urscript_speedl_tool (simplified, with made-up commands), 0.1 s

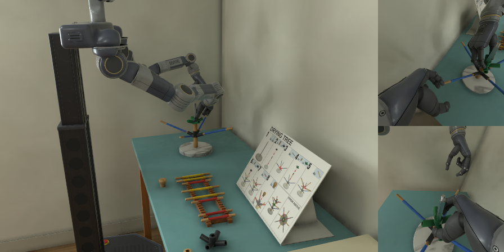R 23 528 1701, -47 88 8, 13 -2 99, 41, tips 15 19 124, 24 74 126, 7 75 126, -10 41 60, -22 40 55. L 41 473 1914, -27 93 -24, -93 -19 32, 43, tips 15 -18 125, 24 -76 125, 6 -76 125, -10 -40 66, -21 -39 60. Base. Camera 718, -1 32 95, 100 3 0

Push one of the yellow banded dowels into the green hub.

right: speedl(in_tool([0.000, 0.000, 0.000, 0.00, 0.00, 0.00]), a=5)
right: rq_move(146)
right: set_thumb([0.000, 0.000, 0.000])
right: set_index([0.000, 0.000, 0.000])
right: set_middle([0.000, 0.000, 0.000])
right: set_ring([0.000, -0.007, 0.016])
right: set_little([0.001, -0.005, 0.016])
left: speedl(in_tool([0.000, 0.000, 0.000, 0.00, 0.00, 0.00]), a=5)
left: rq_move(141)
left: set_thumb([0.000, 0.000, 0.000])
left: set_index([0.000, 0.000, 0.000])
left: set_middle([0.000, 0.000, 0.000])
left: set_ring([0.000, 0.000, 0.000])
left: set_little([0.000, 0.000, 0.000])
set_base([0.000, 0.000, 0.00])
